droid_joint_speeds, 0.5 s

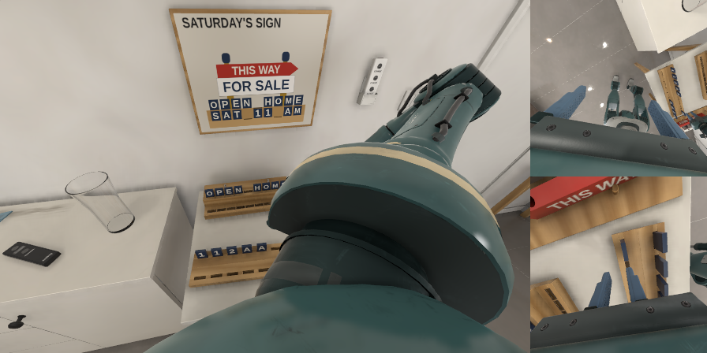R joints 48 112 -107 125 -116 36 -15, 136 -476 92, 0 -1 -100, -63 78 -1, 27. L joints 145 37 -113 98 -46 98 -124, 383 164 541, 0 0 -100, 0 -100 0, 110. Torso joints 472. Base. Head -58 40. Camera 74 -72 649, 41 -65 -64, -85 -53 0

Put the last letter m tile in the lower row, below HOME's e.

[-0.06, 0.10, -0.14, 0.02, -0.11, -0.18, -0.01, 0.76, 0.00, 0.00, 0.00, 0.00, 0.00, 0.00, 0.00, 0.00, 0.000, 0.000, 0.000, 0.000, 0.00, 0.00]
